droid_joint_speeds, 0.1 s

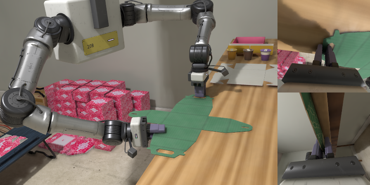R joints 49 50 -90 101 -81 -33 52, 549 -165 780, 80 60 0, 0 0 -100, 11. L joints 89 35 -112 101 85 -68 85, 508 157 795, 0 0 -100, 30 -96 0, 13. Torso joints 252. Base. Camera 1110 -820 1282, -65 66 -38, 73 67 -10

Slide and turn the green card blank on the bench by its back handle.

[0.00, 0.00, 0.00, 0.00, 0.00, 0.00, 0.00, 1.00, 0.00, 0.00, 0.00, 0.00, 0.00, 0.00, 0.00, 0.71, 0.000, 0.000, 0.000, 0.00]
